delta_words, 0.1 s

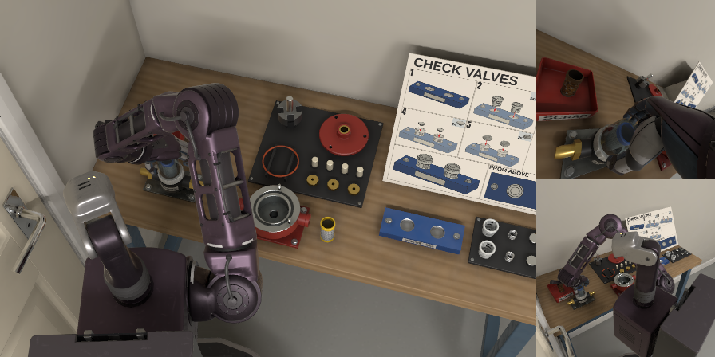R -276 1334 834, 0 100 0, 83 0 55, 58, tips 12 5 104, 18 76 105, 3 75 105, -11 71 103, -23 72 92. Base. Camera 1425, -4 86 51, 100 4 0

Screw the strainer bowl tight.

R near 1 ccw 26 close 4t501501500i500497500m501498500r500501500l500501500 B500500500
